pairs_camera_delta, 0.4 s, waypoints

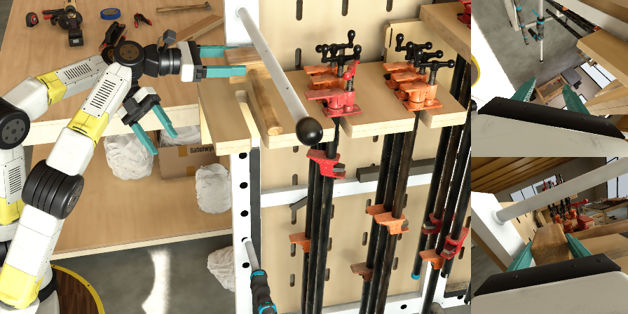R 4 -234 1511, 97 -4 23, 20 65 -73, 74. L -192 -40 1631, 56 81 -18, 72 -58 -38, 66. Camera 2256, -2 -81 -58

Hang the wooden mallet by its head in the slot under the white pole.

R: position x=-103 y=-2 z=-64 rotation rx=+7.2 ry=+0.2 rz=-1.3 grip=-10 | L: position x=+11 y=+7 z=-33 rotation rx=+16.8 ry=+16.2 rz=-8.8
